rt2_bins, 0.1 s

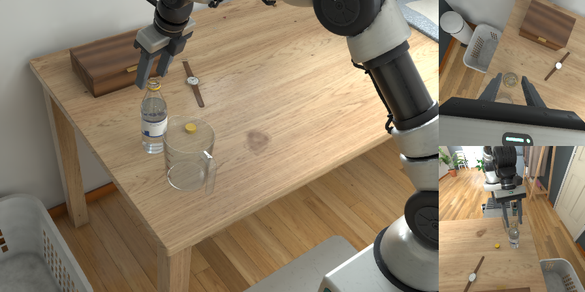R 675 166 221, 31 8 -95, 24 -97 0, 56. Camera -149 636 946, 54 -46 -70, -58 -81 8

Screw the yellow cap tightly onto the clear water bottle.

0 127 121 137 126 134 152 144
